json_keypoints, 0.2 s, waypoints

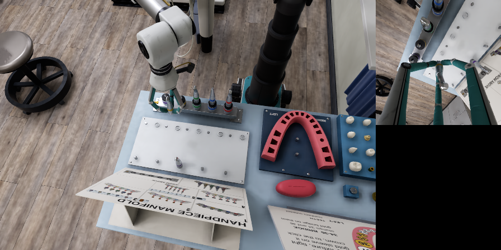R 497 -357 117, 4 0 -100, 100 2 4, 14, tips 0 -11 199, 12 7 199, -13 8 199. Base. Camera 905 -147 868, -42 -17 -89, -22 97 -8
{"arm": {"points": [491.6, -356.5, 236.7, 479.5, -357.4, 116.1, 513.7, -356.6, 117.5], "thumb": [0.0, -10.8, 199.0], "index": [12.3, 7.2, 199.4], "middle": [-13.3, 7.9, 199.1]}, "base": [0.0, 0.0, 0.000]}

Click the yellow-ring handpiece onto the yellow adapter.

{"arm": {"points": [426.2, -345.9, 237.5, 420.4, -345.5, 117.2, 440.9, -345.0, 118.0], "thumb": [0.0, -4.1, 197.0], "index": [2.7, 1.6, 195.8], "middle": [-4.4, 3.0, 196.2]}, "base": [-0.1, 0.2, 0.000]}
